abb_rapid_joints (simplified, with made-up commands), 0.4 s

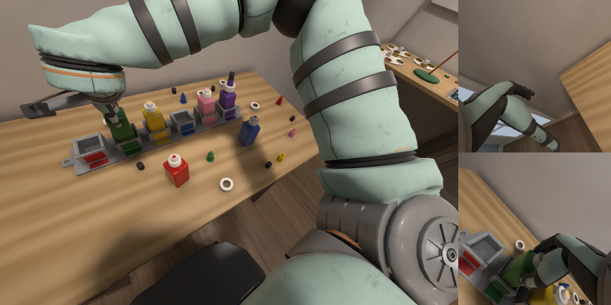R joints 130 45 -99 106 -131 81 -108, 563 -8 102, 0 0 -100, 100 1 0, 36, tips 13 14 105, 17 62 105, 3 62 106. L joints 117 115 -61 120 131 -112 88, 441 388 284, 0 0 -100, -95 -30 0, 81, tips 13 10 103, 18 -89 104, 3 -90 105. Torso joints 119. Base. Camera 216 -45 406, 38 -42 -83, -53 -83 17
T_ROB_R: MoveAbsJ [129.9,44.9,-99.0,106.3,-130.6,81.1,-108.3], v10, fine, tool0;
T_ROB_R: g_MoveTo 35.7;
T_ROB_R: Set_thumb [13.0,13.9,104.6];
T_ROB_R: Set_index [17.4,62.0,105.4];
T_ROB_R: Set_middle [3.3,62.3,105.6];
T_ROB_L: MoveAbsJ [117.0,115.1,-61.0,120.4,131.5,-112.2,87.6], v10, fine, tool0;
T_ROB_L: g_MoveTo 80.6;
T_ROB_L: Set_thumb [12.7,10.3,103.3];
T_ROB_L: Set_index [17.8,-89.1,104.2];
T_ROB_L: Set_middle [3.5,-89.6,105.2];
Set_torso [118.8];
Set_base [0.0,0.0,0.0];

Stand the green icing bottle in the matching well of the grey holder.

T_ROB_R: MoveAbsJ [127.6,44.1,-99.9,106.9,-133.3,79.7,-105.6], v60, fine, tool0;
T_ROB_R: g_MoveTo 21.1;
T_ROB_R: Set_thumb [14.2,35.7,99.6];
T_ROB_R: Set_index [17.0,48.5,102.5];
T_ROB_R: Set_middle [3.6,53.8,103.4];
T_ROB_L: MoveAbsJ [117.1,115.1,-61.0,120.4,131.5,-112.2,87.6], v10, fine, tool0;
Set_base [0.0,-0.1,0.0];
